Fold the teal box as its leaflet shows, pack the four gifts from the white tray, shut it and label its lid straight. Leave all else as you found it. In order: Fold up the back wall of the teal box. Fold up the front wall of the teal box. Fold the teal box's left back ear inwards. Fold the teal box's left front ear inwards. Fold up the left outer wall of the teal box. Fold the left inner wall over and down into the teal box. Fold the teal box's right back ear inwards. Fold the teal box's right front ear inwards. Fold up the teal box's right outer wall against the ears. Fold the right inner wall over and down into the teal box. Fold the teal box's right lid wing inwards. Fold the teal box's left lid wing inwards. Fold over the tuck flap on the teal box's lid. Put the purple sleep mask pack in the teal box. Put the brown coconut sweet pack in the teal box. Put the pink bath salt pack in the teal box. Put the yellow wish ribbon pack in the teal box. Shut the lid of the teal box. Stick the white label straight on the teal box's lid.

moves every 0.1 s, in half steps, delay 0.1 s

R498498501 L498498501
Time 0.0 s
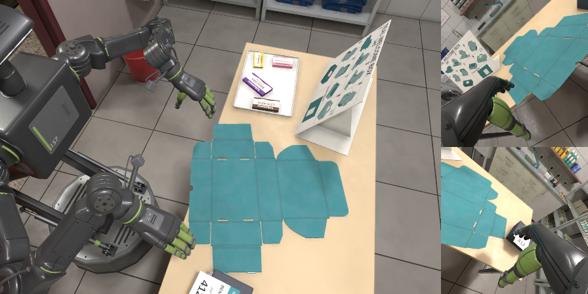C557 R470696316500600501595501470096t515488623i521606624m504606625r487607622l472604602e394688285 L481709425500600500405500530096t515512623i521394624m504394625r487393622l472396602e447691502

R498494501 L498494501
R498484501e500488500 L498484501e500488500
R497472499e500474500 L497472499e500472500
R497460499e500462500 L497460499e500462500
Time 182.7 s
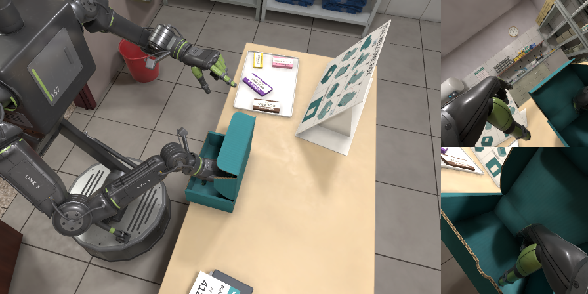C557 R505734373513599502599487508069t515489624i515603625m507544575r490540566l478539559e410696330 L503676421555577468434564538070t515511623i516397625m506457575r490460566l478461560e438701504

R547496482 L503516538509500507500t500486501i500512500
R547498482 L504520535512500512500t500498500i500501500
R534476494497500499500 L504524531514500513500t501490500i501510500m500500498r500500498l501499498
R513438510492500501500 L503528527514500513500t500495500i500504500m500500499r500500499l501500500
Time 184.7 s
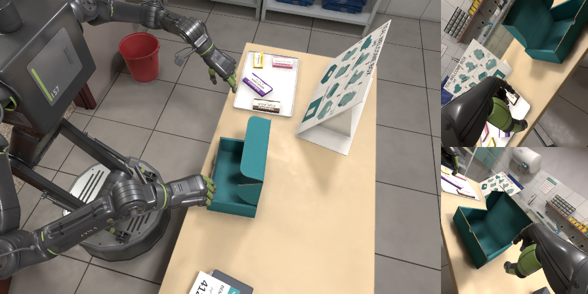C557 R489698341536592516584460538026t515518624i515574625m506544574r490540566l479539559e381680298 L506711454511599513417502556045t515494625i515412626m506457574r490460566l479461560e439686521

R497496497501498497500m500500501
hold
hold
hold
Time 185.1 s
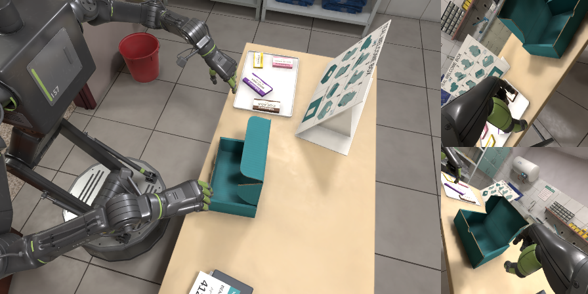C557 R489697339538591518582458539027t515518624i515576625m506544574r490540566l479539559e381680297 L506711454510599514417500556045t515494625i515412626m506457574r490460566l479461560e439686521

hold
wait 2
B502502495
B509508482
L501498502 B517517463
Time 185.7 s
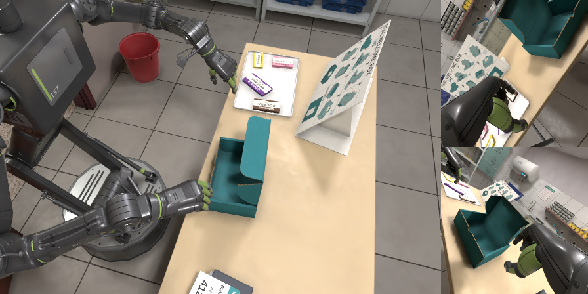C557 R488697338538591518582458538027t515518624i515576625m506544575r490540566l479539559e380680298 L507711453510598514418501557045t515494625i515412626m506457574r490460566l479461560e443686520

B524523449
B528525443
B527524446
B521520456
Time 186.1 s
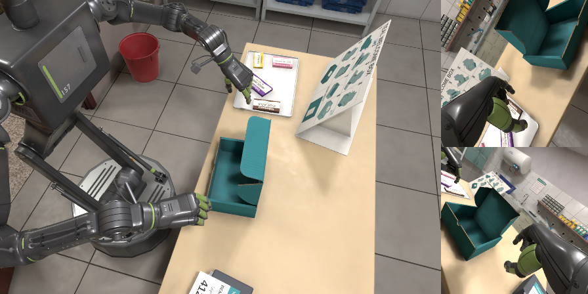C557 R488697328540591512587458525027t515518624i515576625m506544575r490540566l479539559e374680304 L524711438512599512428500569045t515494625i515412626m506457574r490460566l479461560e472686513

B512511474
hold
hold
hold
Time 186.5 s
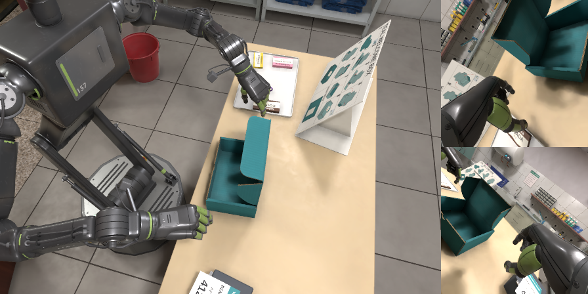C557 R487697322541591509589458519027t515518624i515576625m506544575r490540566l479539559e372680306 L530711430513599511432500574045t515494625i515412626m506457574r490460566l479461560e480686510

hold
hold
hold
hold
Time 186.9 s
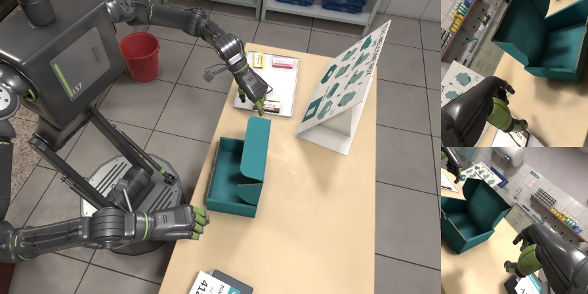C557 R487697322541591509589458520027t515518624i515576625m506544575r490540566l479539559e372680306 L530711430513599511432500573045t515494625i515412626m506457574r490460566l479461560e479686510

hold
hold
hold
L502502519499516498500t500502500i500499500
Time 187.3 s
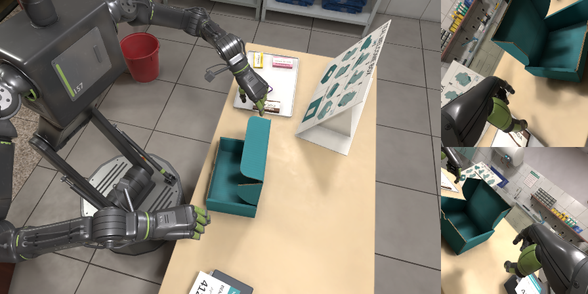C557 R487697322541591509589458520027t515518624i515576625m506544575r490540566l479539559e372680306 L530711430513599511432500574045t515494625i515412626m506457574r490460566l479461560e479686510

L505504537500530496500
L505504548500536496500
L504502546500536496500
L504502546500536496500
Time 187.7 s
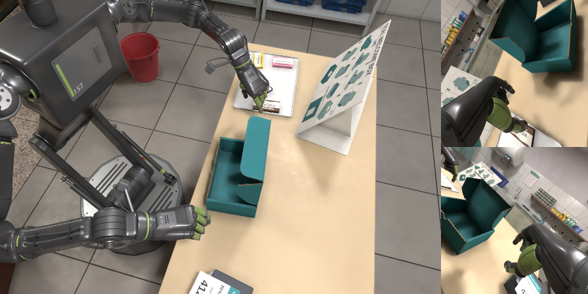C557 R487697322541591509589458520027t515518624i515576625m506544575r490540566l479539559e372680306 L531712438518598508450502586047t516496625i515412626m506457574r490460566l479461560e475678522

L504504544498536496500
L506504545498536496500
L506504545500536496500
L505502543500534496500
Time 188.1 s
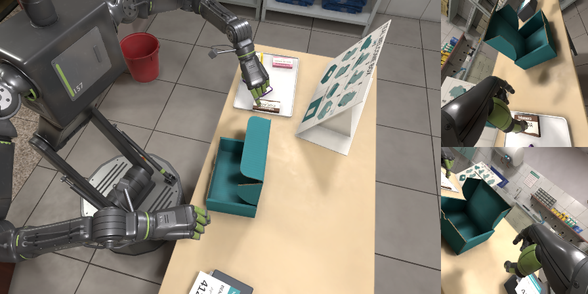C557 R487697322541591509589458520027t515518624i515576625m506544575r490540566l479539559e372680306 L533713447522597502475504597047t516496625i515411626m506457574r490460566l479461560e472668530

L505502543500534496500
L504504546501536497500
L506504545500538496500
L506502545500536496500
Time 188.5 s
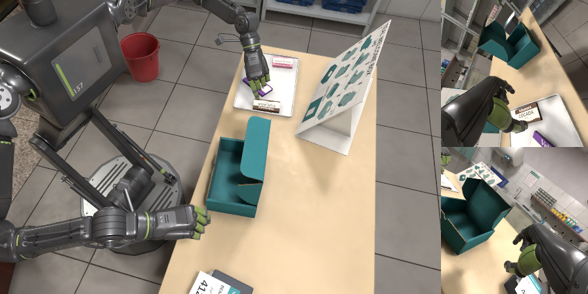C557 R487697322541591509589458520027t515518624i515576625m506544575r490540566l479539559e372680306 L535714457525597496501504600047t516496625i515411626m506457574r490460566l479461560e470665533

L505502543500536496500
L506502545500536496500
L506502545502536495500
L506504545502536495500
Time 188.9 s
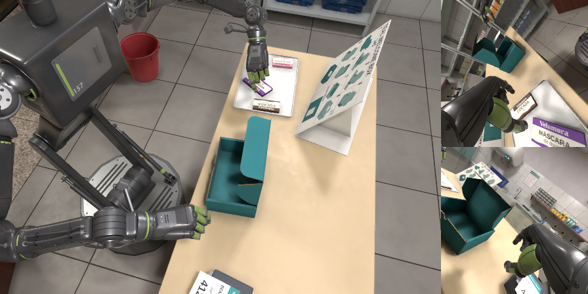C557 R487697322541591509589458520027t515518624i515576625m506544575r490540566l479539559e372680306 L537715467526596488528504596047t516496625i515411626m506457574r490460566l479461560e470666532

L506504545500536496500
L506504545500536496500
L505504543502536495500
L507506541502536495500
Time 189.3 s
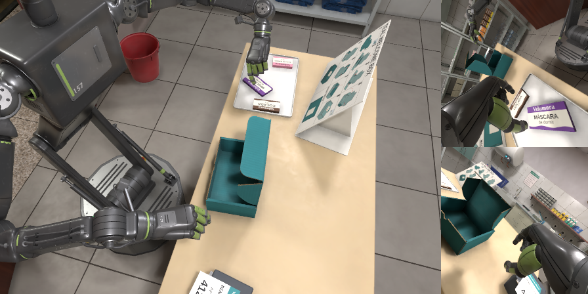C557 R487697322541591509589458520027t515518624i515576625m506544575r490540566l479539559e372680306 L539717476526595481553503585047t516496625i515411626m506457574r490460566l479461560e473669529

L505516537500536496500
L502536525501534497500
L500552511501530497500
L499536503501518497500
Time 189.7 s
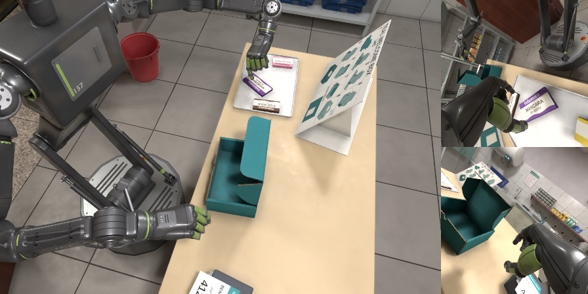C557 R487697322541591509589458520027t515518624i515576625m506544575r490540566l479539559e372680306 L539723482522594474573501568047t516496625i515411626m506457574r490460566l479461560e478674522

L498512501
hold
hold
L497512499
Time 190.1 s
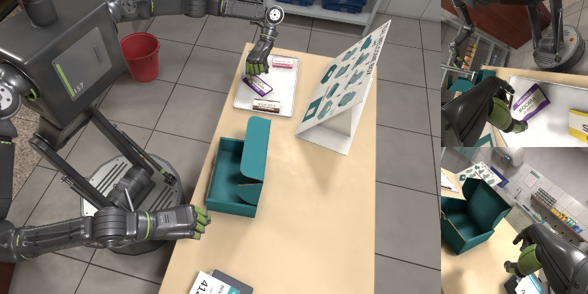C557 R487697322541591509589458520027t515518624i515576625m506544575r490540566l479539559e372680306 L540726483522594473577501564047t516496625i515411626m506457574r490460566l479461560e478674521

L497530499500502500500
L497534499
L497530499
L497528499
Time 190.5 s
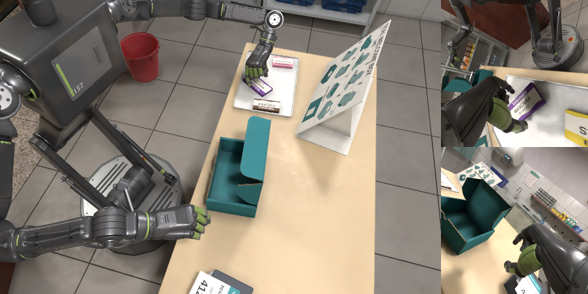C557 R487697322541591509589458520027t515518624i515576625m506544575r490540566l479539559e372680306 L540733482521594473577501564047t516496625i515411626m506457574r490460566l479461560e479677519

L496524500t500497500i500503500
L497512499
L498504501i500504500
hold
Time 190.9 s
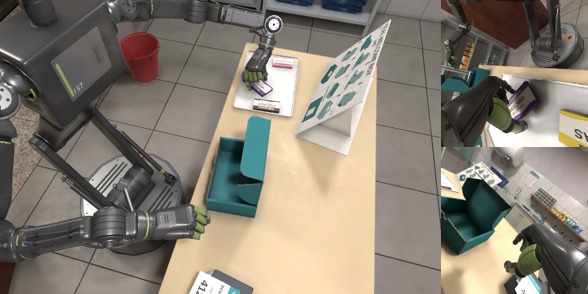C557 R486697322541591509589458520027t515518624i515576625m506544575r490540566l479539559e372680306 L539736482521594473577501564047t515496625i515412625m506457574r490460566l479461560e479678518

Lt501497500i501504500
L497502499t500497500i500504500
Lt500496500i500505500
L498500501i500505500
Lt501496500i501505500
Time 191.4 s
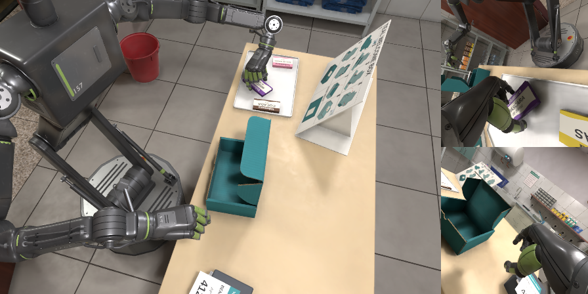C557 R487697322541591509589458520027t515518624i515576625m506544575r490540566l479539559e372680306 L539736482521594473577501564043t514494624i514415625m506457574r490460566l479461560e479678518

Li501505500
Lt501496500i501505500
Li501505500
Lt501496500i501505500
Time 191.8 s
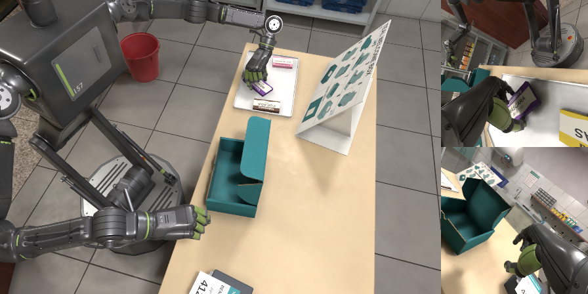C557 R487697322541591509589458520027t515518624i515576625m506544575r490540566l479539559e372680306 L539736482521594473577501563038t514490624i515419625m506457574r490460566l479461560e479678518

Lt501500500i501501500
Lt501495500i501506500m500500499r500500499l500500499
Lt501489499i501511499m500500497r500500497l500500497
Lt501485499i501515498l501500497
Lm500500497r500500497
L497496499t501485499i502516498m500500497r500500497l501499498
L497480499m500500497l501500498
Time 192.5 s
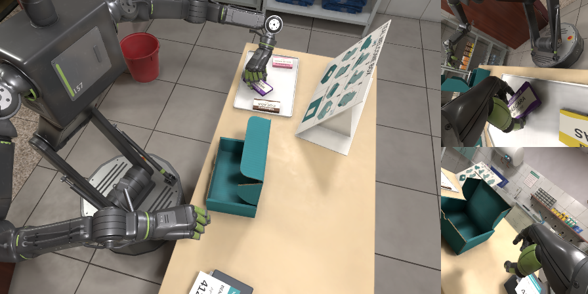C557 R487697322541591509589458520027t515518624i515576625m506544575r490540566l479539559e372680306 L539736482521594473577501564035t514489624i514421625m506456571r490460563l479461557e479678518

L497456499m500500497r500500497l500500498
L496428500500498500500t501484498m500500497r500500497l500500498
L494412496500494500500
L486418478500490500500m500500497r500499498l500499498e489464531
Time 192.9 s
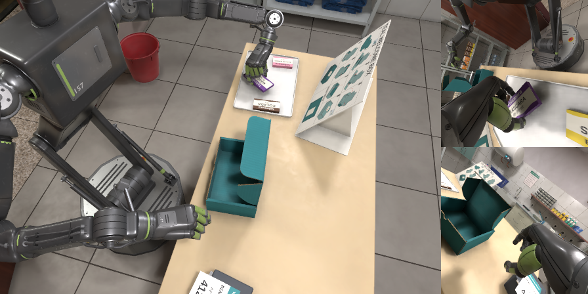C557 R487697322541591509589458520027t515518624i515576625m506544575r490540566l479539559e372680306 L539725482522594474576501565035t514489624i515422625m506456567r490460559l479460554e478673522

L477438456500486500500e484472529
L465466434500486500500
L458484418499484498500m500499498r500499499l500499499
L454492409498484501500
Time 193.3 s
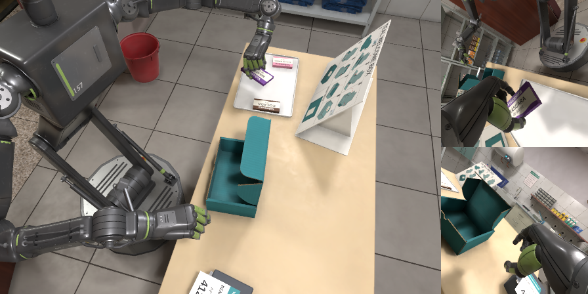C557 R487697322541591509589458520027t515518624i515576625m506544575r490540566l479539559e372680306 L534715472524594477569500572035t514488624i515421625m506456564r490459558l479459552e474670528

L454492407498484501500
L454492407497484499500r499499499
L454492409497484499500
L455494410498484501500
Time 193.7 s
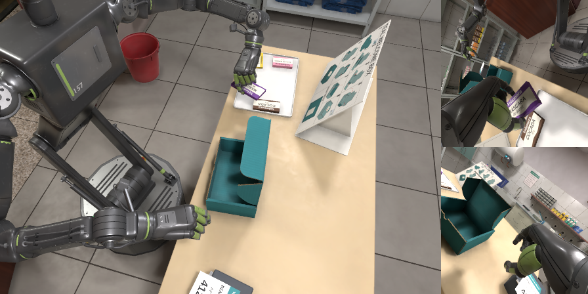C557 R487697322541591509589458520027t515518624i515576625m506544575r490540566l479539559e372680306 L525713451527594480560500580035t514488624i515421625m506455563r490458557l478459551e474673526

L454494409498484501500
L456492408500484500500
L457492410500484500500
L461492408497484499500
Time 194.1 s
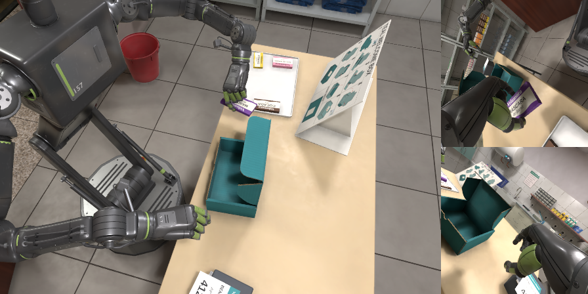C557 R487697322541591509589458520027t515518624i515576625m506544575r490540566l479539559e372680306 L516712431529594484550499587035t514488624i515421625m506455563r490458556l478458551e477680519

L464494406497484499500
L470496404498484501500
L476496404498484501500
L485498404500484500500t502485499r500499499l500500499
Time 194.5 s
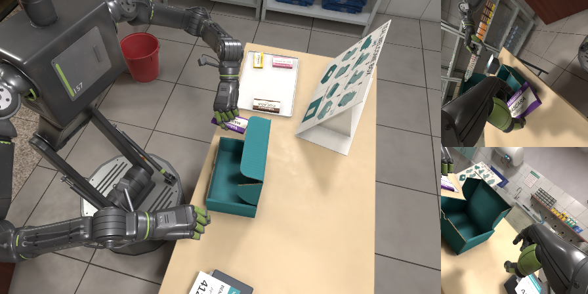C557 R487697322541591509589458520027t515518624i515576625m506544575r490540566l479539559e372680306 L509712411531594487539500592035t514488624i515421625m506455563r490458556l478458551e482689503

L494500405500484500500
L510502407497484499500
L525506411497484499500
L536510415499484498500
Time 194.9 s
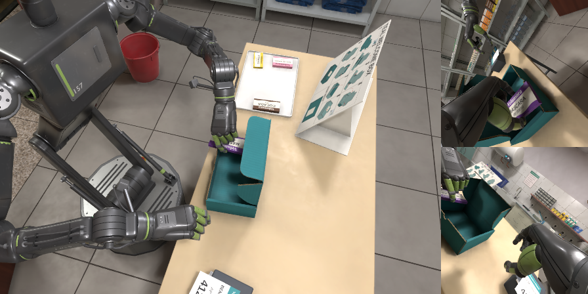C557 R487697322541591509589458520027t515518624i515576625m506544575r490540566l479539559e372680306 L510713389532594490528500596035t515488625i515422625m506455563r490457556l478458551e486693482

L539520423500484500500
L528546449500490500500
L513574475
L503586492
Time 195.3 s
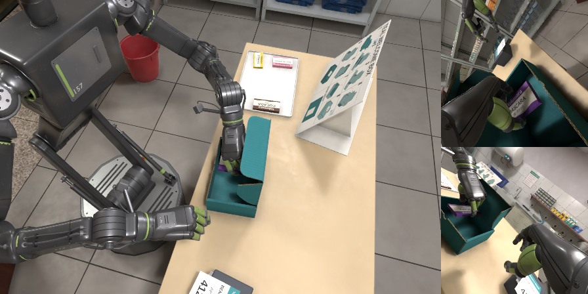C557 R487698322541591509589458519027t515518624i515576625m506544575r490540566l479539559e372680306 L517720375533594494519499598035t515488625i515422625m506455563r490457556l478458551e485696470

L502580499497500499500
L501558502
L499534503
L499514503
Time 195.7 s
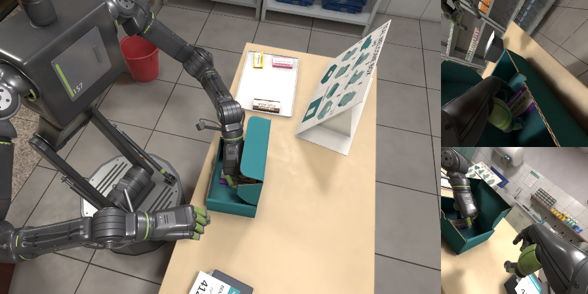C557 R487697322541591509589458520027t515518624i515576625m506544575r490540566l479539559e372680306 L517736374533594494519500598035t515488625i515422625m506455563r490457556l478458551e481700470

L499504503
hold
hold
L500500504t502488499i501511499
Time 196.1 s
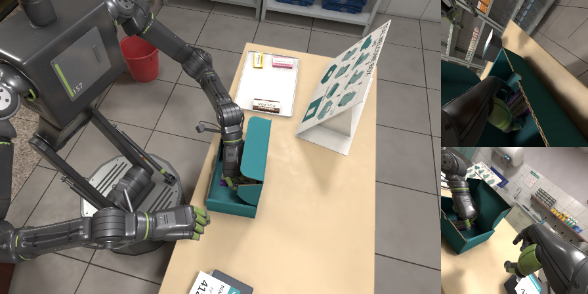C557 R487697322541591509589458520027t515518624i515576625m506544575r490540566l479539559e372680306 L517736374534594493519500598035t514488625i515422625m506455563r490457556l478458551e481700470

L500498504t501496500i500504500
L500492504t500501500i500499500
L499488503t500504500i500497500
L501482502t500505500i500495500
L499474503t500507500i500491500m500501505r500502504l501501504
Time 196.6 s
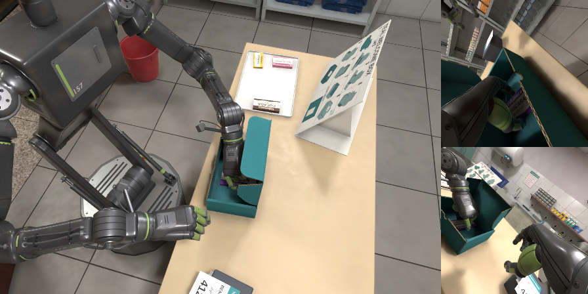C557 R487697322541591509589458520027t515518624i515576625m506544575r490540566l479539559e372680306 L517735374533594494519500598040t514491625i515419625m506455563r490457556l478458551e482699470

L498448505t501503500i500493500m500502507r500501504l500501503
L498422510i500497500m500501509r500502507l501502506
L494412518500496500500m500500506l500501503
L487422530500492500500m500499504r500500504
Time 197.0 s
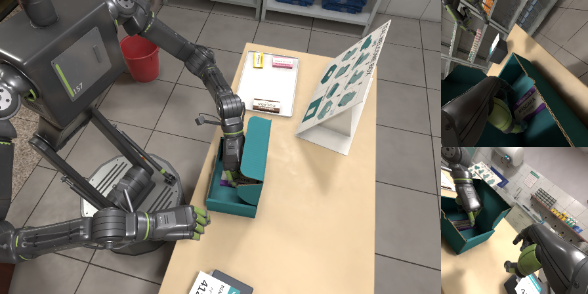C557 R487697322541591509589458520027t515518624i515576625m506544575r490540566l479539559e372680306 L517722375533594493519500598046t515495625i515411626m506457571r490459561l478460556e486695471

L473446553499482503500r500500502l500500502
L461472576497472503500r500500502
L460486585497468503500m500500501r500500502
L471490584500466504500l501500502
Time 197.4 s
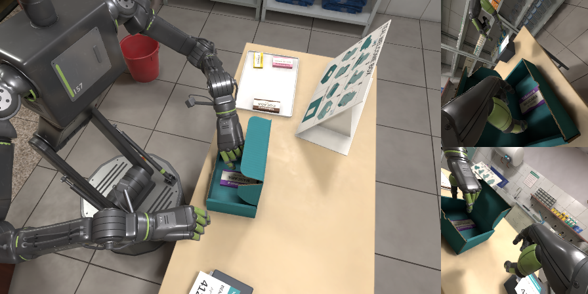C557 R487697322541591509589458520027t515518624i515576625m506544575r490540566l479539559e372680306 L510713388533594497503502600047t515495625i515412626m506456574r490460565l478461558e483696483

L486494580500464504500r500500501
L500498576498464505500
L508498575498464505500
L514498572497464503500t500507500i500493500
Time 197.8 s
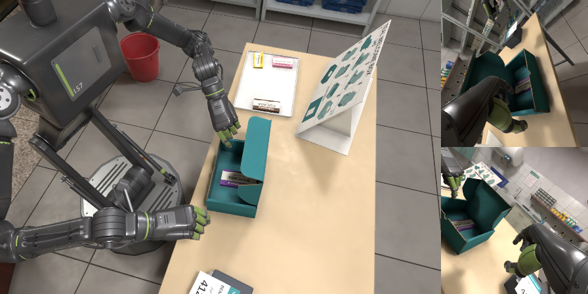C557 R487697322541591509589458520027t515518624i515576625m506544575r490540566l479539559e372680306 L508712405530595504476503597046t515495625i515412626m506456574r490459566l479461560e478697496

L519500570499464503500t500517499i500484499
L526502567499464503500i500485498
L533504562499464503500
L539504560498464505500
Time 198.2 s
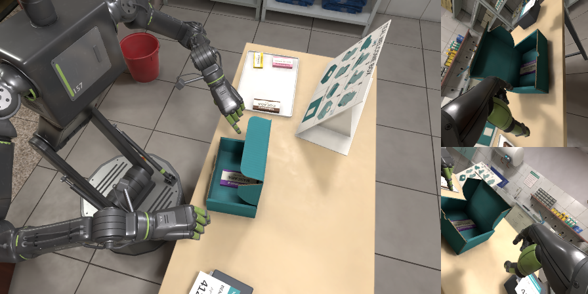C557 R487697322541591509589458520027t515518624i515576625m506544575r490540566l479539559e372680306 L513712420526596510451504587069t515511623i515397625m506456574r490459566l479461560e474695506

L546504557498464505500
L551506552499464503500
L552506552499464503500
L552506552497464503500
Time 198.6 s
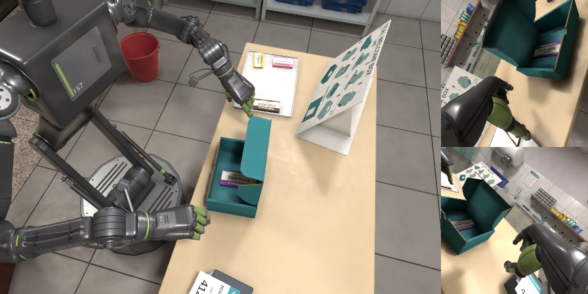C557 R487697322541591509589458520027t515518624i515576625m506544575r490540566l479539559e372680306 L523714432519597514429503570070t515512623i515399625m506456574r490459566l479461560e472694510

L553506553497464503500
L553506553499464503500
L555506553499464503500
L554506551499464503500
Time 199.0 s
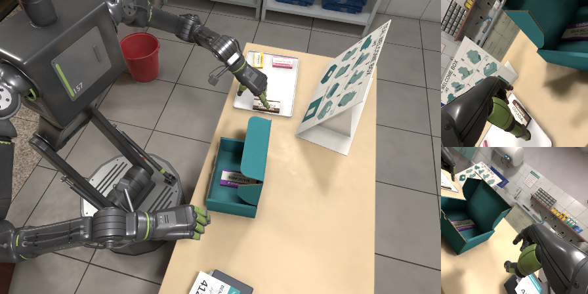C557 R487697322541591509589458520027t515518624i515576625m506544575r490540566l479539559e372680306 L535716444511598517412502548070t515512623i515399625m506456574r490459566l479461560e472694510

L551510548498464501500
L542518543496466502500
L528538529499472503500
L512552512499480503500
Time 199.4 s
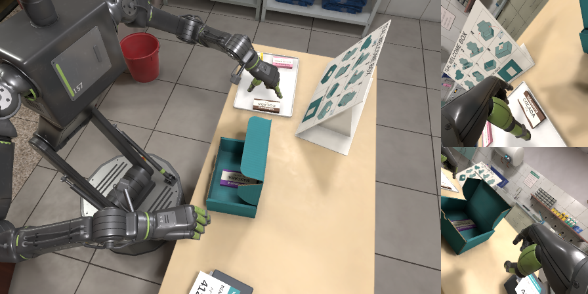C557 R487697322541591509589458520027t515518624i515576625m506544575r490540566l479539559e372680306 L545719454505598517403501523070t515512623i515399625m506456574r490459566l479461560e473695508

L502538504500490500500
hold
hold
hold
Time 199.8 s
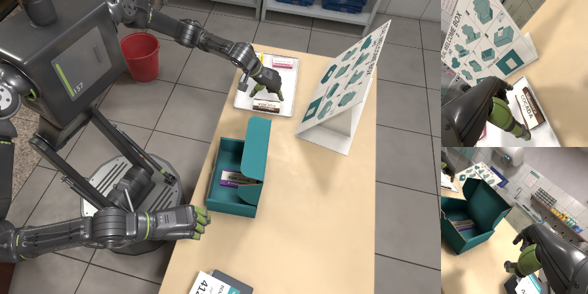C557 R487697322541591509589458520027t515518624i515576625m506544575r490540566l479539559e372680306 L546726455503598517401500517070t515512623i515399625m506456574r490459566l479461560e471697507

hold
hold
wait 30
L497514499500498500500
L497530497i500495499
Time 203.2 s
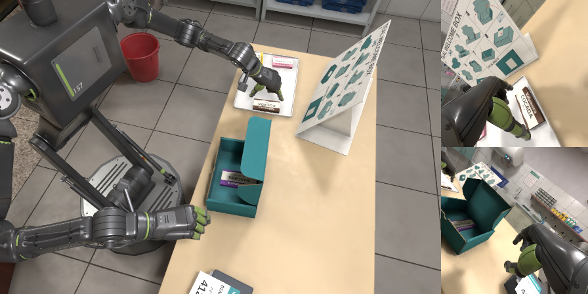C557 R487697322541591509589458520027t515518624i515576625m506544575r490540566l479539559e372680306 L546727455503598517401500517070t515512623i515399625m506456574r490459566l479461560e471697507

L497536497
L499530498
L498528501
L498524501t500491502i500509502
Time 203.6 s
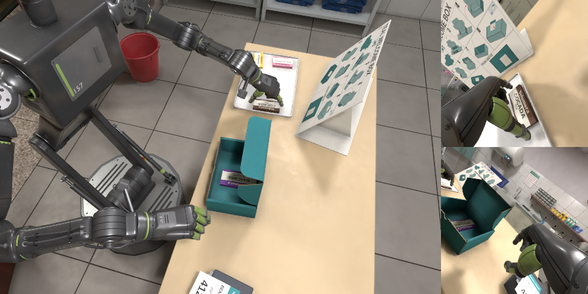C557 R487697322541591509589458520027t515518624i515576625m506544575r490540566l479539559e372680306 L546735454503598518401500516072t515512623i515394624m506456574r490459566l479461560e469700506

L498514501t500491501i500511502
Lt500495501i500506502
L498500501t500492502i500509502m500500499r500500499l500500499
L498498501t501486503i501516503m500500497r500500497l500500497
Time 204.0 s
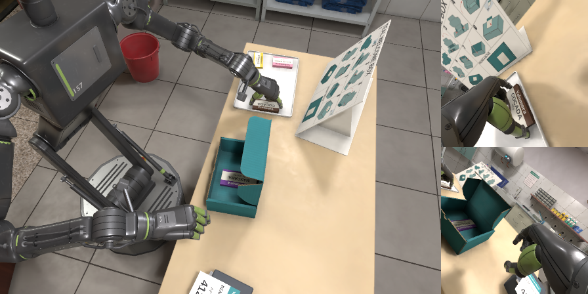C557 R487697322541591509589458520027t515518624i515576625m506544575r490540566l479539559e372680306 L546737454503598517401500516068t515510623i515397624m506456574r490459566l479461559e468700506

L498498501t501481504i501520504l501500497
Lm500500497r500500497
Lm500500497r500500497l501499498
L496498502t501482503m500500497l501500498
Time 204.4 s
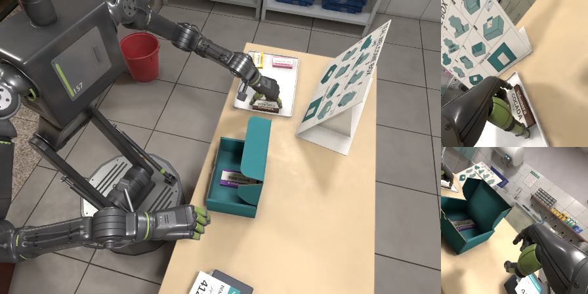C557 R487697322541591509589458520027t515518624i515576625m506544575r490540566l479539559e372680306 L546736454503598517401500516067t515509624i515398625m506456570r490460562l479460556e469700506

Lm500500497r500500497l500500498
Lm500500497l500500498
L498496501m500500497r500499497l500500498
L498478501
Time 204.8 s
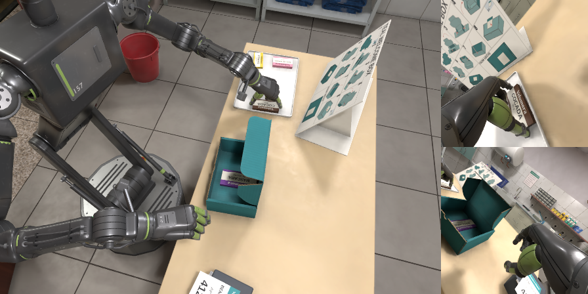C557 R487697322541591509589458520027t515518624i515576625m506544575r490540566l479539559e372680306 L546736454503598517401500516067t515508624i515398625m506456566r490460559l479460553e468700506

L498456501t500483503m500500497r500499498l500499498
L500428500
L495412498m500499498r500499498
L480420484498500496500
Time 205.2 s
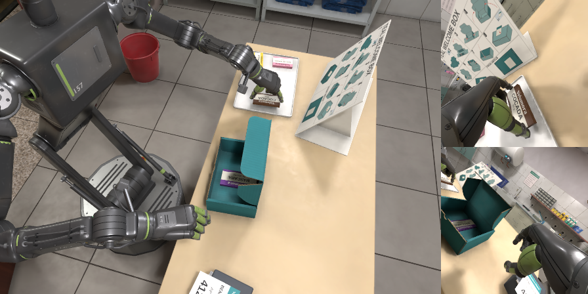C557 R487697322541591509589458520027t515518624i515576625m506544575r490540566l479539559e372680306 L546723454503598517401500516067t515509624i515399625m506456563r490458557l478459552e472697506

L465440469498500494500
L446462451499502492500
L432480438497502488500
L425490432497500488500
